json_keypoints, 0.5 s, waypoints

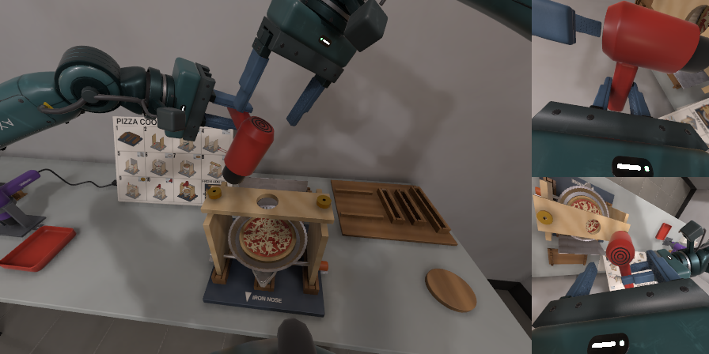R 417 38 1187, 1 48 -88, -53 75 40, 88. L 476 98 1152, 55 -74 -40, 0 47 -88, 30. Base. Camera 115 10 1296, 78 9 -61, 11 -99 0
{"right": {"points": [415.4, -19.6, 1292.7, 445.5, -2.3, 1165.9, 388.3, 78.0, 1208.8]}, "left": {"points": [410.5, 186.8, 1199.3, 476.0, 109.9, 1129.9, 475.9, 86.3, 1173.7]}, "base": [0.0, 0.0, 0.000]}

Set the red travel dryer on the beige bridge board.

{"right": {"points": [415.8, 8.6, 1239.1, 445.9, 25.9, 1112.3, 388.7, 106.2, 1155.3]}, "left": {"points": [410.8, 186.9, 1199.6, 476.2, 103.1, 1142.9, 476.2, 93.2, 1161.4]}, "base": [-0.2, 0.1, 0.000]}
